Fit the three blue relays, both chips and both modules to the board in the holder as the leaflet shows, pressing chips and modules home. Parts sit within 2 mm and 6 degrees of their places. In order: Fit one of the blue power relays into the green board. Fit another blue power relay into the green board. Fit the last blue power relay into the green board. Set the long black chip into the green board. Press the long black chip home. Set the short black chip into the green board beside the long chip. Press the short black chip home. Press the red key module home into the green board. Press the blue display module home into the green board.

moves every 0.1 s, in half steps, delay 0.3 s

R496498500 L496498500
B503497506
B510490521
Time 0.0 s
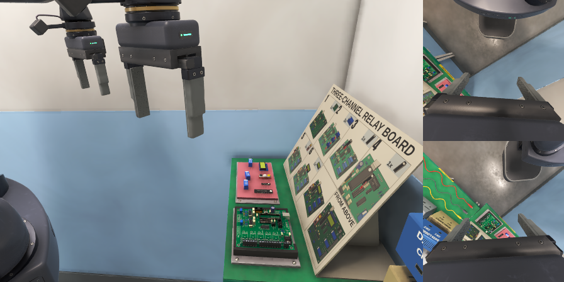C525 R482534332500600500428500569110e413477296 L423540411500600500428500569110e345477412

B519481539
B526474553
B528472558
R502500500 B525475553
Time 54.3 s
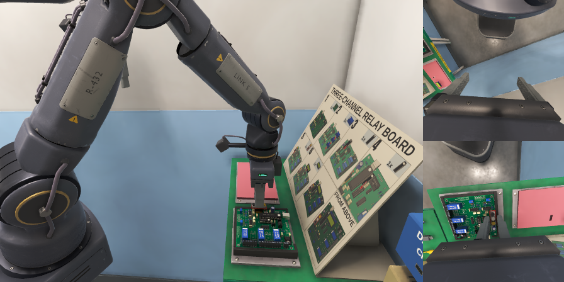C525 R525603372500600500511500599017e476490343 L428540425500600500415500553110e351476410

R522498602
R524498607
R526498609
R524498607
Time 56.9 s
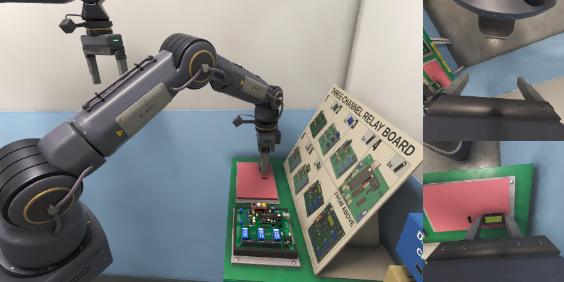C525 R539611426500600500511500599051e487519377 L428540425500600500415500553110e351477410

hold
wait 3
R496486498
R496472498
R498452496
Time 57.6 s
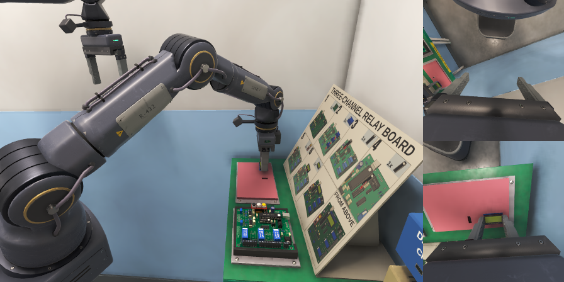C525 R539611426500600500511500599040e487519377 L428540425500600500415500553110e351477410

R498442488
R495444458
R493456426
R494474400
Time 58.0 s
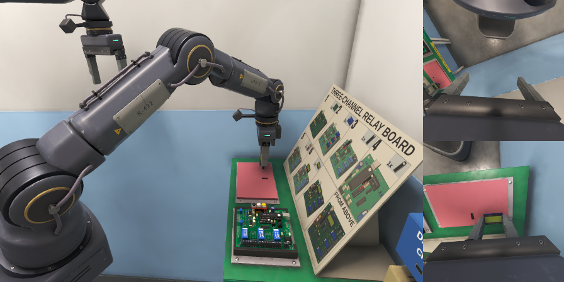C525 R539605426500600500511500599040e486516376 L428540425500600500415500553110e351477410

R492488388
R490498384
R490498386
R492498384
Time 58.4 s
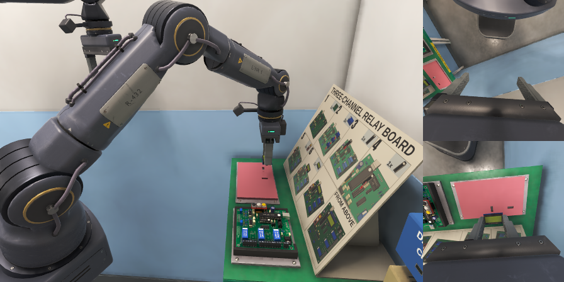C525 R538598410500600500511500599040e484505366 L428540425500600500415500553110e351477410

R492498386
R490498386
R490498392
R492504402
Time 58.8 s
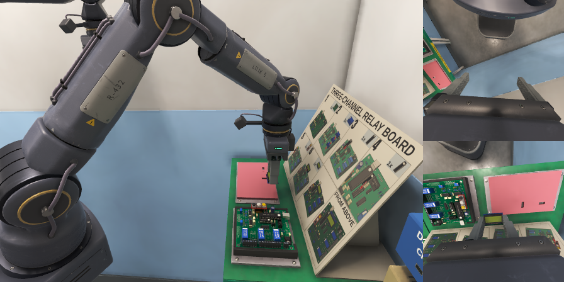C525 R536598386500600500511500599040e482496352 L428540425500600500415500553110e351477410

R494510420
R495520448
R497526472
R498518492
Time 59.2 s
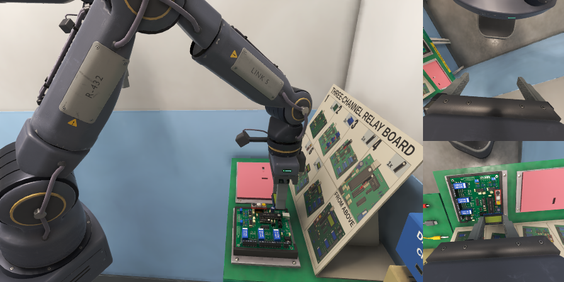C525 R535599364500600500511500599040e479491341 L428540425500600500415500553110e351477410

R498504498
hold
hold
R498500500
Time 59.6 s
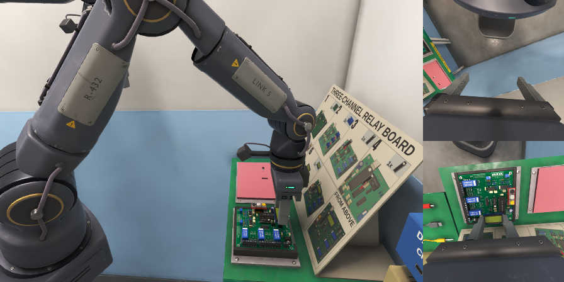C525 R535603359500600500511500599040e480492339 L428540425500600500415500553110e351477410

R498504498
R498504498
R496504500
R496504500
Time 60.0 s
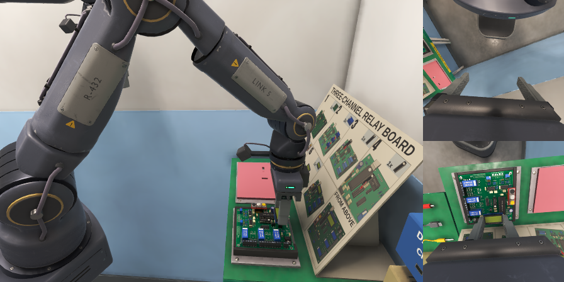C525 R535603359500600500511500599040e480492339 L428540425500600500415500553110e351477410

hold
R498502498
hold
hold
R498506498
